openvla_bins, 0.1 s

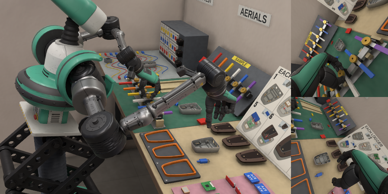R 220 73 1036, -4 91 42, 61 -31 73, 50, tips 15 14 125, 24 79 125, 7 80 125, -10 41 66, -21 40 59. L 16 -9 1419, -6 76 65, -100 0 -9, 17, tips 14 -29 124, 23 -59 125, 6 -62 125, -10 -43 56, -22 -42 51. Base. Camera 670, 4 -91 -42

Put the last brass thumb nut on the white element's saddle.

128 128 128 128 128 128 134 128 128 128 128 128 128 128 128 128 128 128 128 128 128 128 128 129 128 128 128 128 3 128 128 128 128 128 128 128 129 127 128 128 128 128 128 128 128 128 128
